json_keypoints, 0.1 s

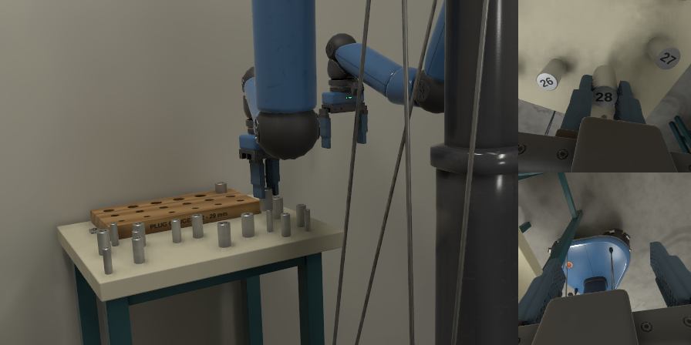R 526 -182 140, 0 0 -100, 0 -100 0, 94. L 391 106 79, 1 0 -100, 26 -97 0, 27. Base. Camera -715 649 358, 89 -42 -19, -44 -90 -5
{"right": {"points": [525.8, -182.3, 260.0, 525.7, -125.3, 140.0, 525.7, -239.3, 140.0]}, "left": {"points": [390.4, 106.0, 199.3, 397.4, 83.0, 79.4, 385.2, 128.5, 79.2]}, "base": [0.0, 0.0, 0.000]}

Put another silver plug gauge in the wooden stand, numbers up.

{"right": {"points": [525.6, -182.4, 260.1, 525.6, -125.4, 140.1, 525.6, -239.4, 140.1]}, "left": {"points": [415.5, 111.1, 220.6, 418.2, 101.1, 100.6, 413.8, 121.1, 100.6]}, "base": [-0.1, 0.0, 0.000]}
